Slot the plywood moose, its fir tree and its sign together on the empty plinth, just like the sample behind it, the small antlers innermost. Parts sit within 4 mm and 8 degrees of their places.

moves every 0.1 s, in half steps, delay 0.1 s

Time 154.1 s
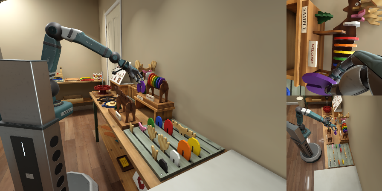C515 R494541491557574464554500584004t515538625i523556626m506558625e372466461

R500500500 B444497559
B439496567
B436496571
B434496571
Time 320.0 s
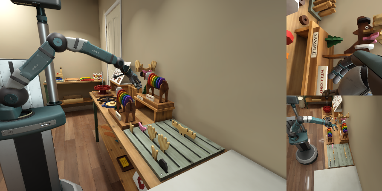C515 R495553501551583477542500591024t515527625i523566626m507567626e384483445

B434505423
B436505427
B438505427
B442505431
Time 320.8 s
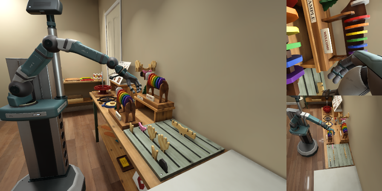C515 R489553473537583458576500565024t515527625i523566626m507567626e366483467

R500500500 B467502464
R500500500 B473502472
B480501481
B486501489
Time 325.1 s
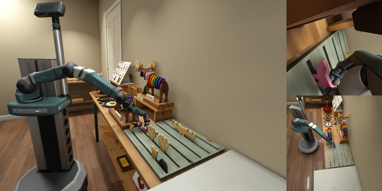C515 R504606449526584452588500548010t515534625i524558626m507559626e388521467

Rt500505500i500492499m500494500
Rt500501500i500497499m500494500
R500500500t501506498i499495498m500498498
Rt501511497i499494498m499498498
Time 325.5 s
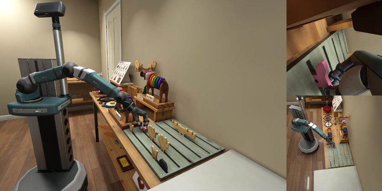C515 R505606449526584452588500548006t515534625i524554626m507554626e388521467

Rt501515495i498493497m499497497
Rt501513496
hold
hold
hold
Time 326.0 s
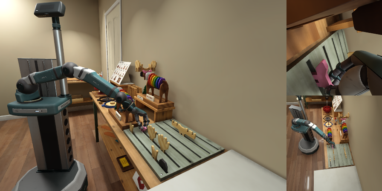C515 R505606449526584452588500548004t515536625i524555626m506556625e388521467

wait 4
R500490500
R500472500
R499450504
R499430513500498500500
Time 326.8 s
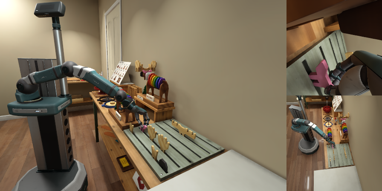C515 R505600449526584452588500548004t514536625i524555626m506556625e387517467

R498418523
R497412536500496502500
R497412546500494502500
R497414552500492500500
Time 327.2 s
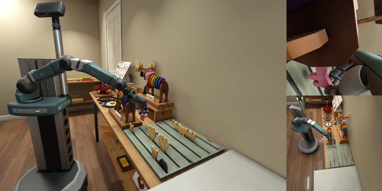C515 R504581457528584454586500551004t514536625i524555626m506556625e383508471

R493416553500492500500
R485416555500492502500
R477418555500492502500
R469422555500492500500
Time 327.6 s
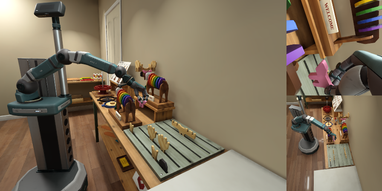C515 R501563468530584455583501556004t514536625i524555626m506556625e377498475

R460424553502494500500
R451426550502494501500
R446430549500492502500
R442432548500492500500
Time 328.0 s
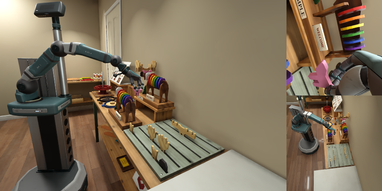C515 R491547480532584457580500561004t514536625i524555626m506556625e366486479

R438436549500492500500
R436440547500492502500
R441458544500492502500
R452488537500494502500
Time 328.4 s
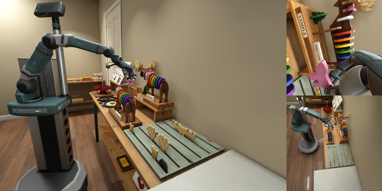C515 R478535490535584459576500565004t514536625i524555626m506556625e353476481

R467506525500496502500
R485506512
hold
hold
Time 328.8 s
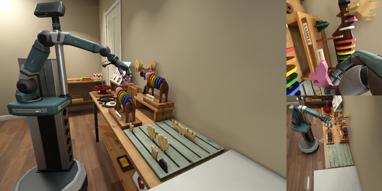C515 R474536493535585460574500567004t514536625i524555626m506556625e349474482

hold
B501500502
B506500507
B513500513
B520500520
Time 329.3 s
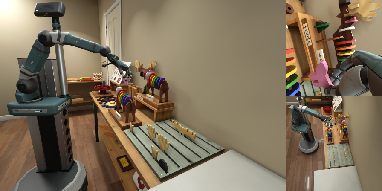C515 R474536494536585461573500568004t514536625i524555626m506556625e350474480

B526501527
B532501534
R500500502 B538501538
B543502544
